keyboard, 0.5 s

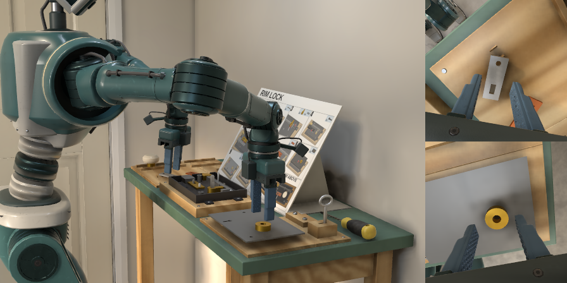R 109 418 1335, 0 100 1, 39 1 -92, 50. L -117 446 1842, -9 99 4, 45 1 89, 39. Base. Camera 477, 0 20 98, 100 0 0

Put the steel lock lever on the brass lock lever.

L> a2 f14 s1 i1 q1 j1
